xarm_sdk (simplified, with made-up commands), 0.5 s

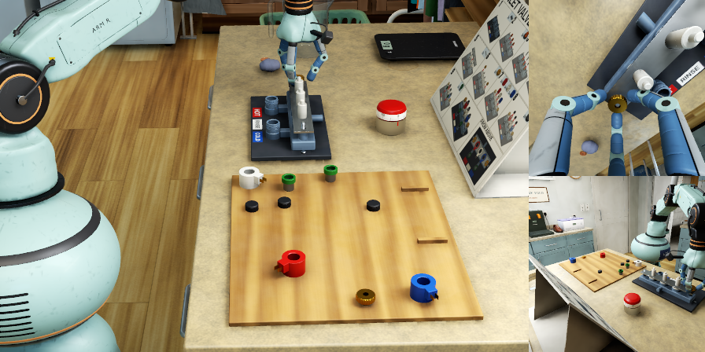R 472 -499 936, 0 0 -100, -15 99 0, 35, tips 0 -26 147, 22 13 147, -22 13 147. Base. Camera -1285 -414 1697, 87 0 -50, -1 -100 -2
arm.set_servo_cartesian([472.0, -498.9, 936.1, -179.8, 0.1, -171.6])
arm.set_gripper_position(209)
arm.move_thumb(0.0, -25.7, 146.8)
arm.move_index(21.6, 12.5, 146.7)
arm.move_middle(-22.3, 12.9, 146.8)
base.move(0.0, 0.0, 0.0)

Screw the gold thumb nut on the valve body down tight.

arm.set_servo_cartesian([472.1, -498.8, 936.1, -179.8, 0.1, -173.0])
arm.set_gripper_position(72)
arm.move_thumb(0.0, -15.7, 146.9)
arm.move_index(13.9, 7.9, 146.9)
arm.move_middle(-20.4, 11.8, 146.2)
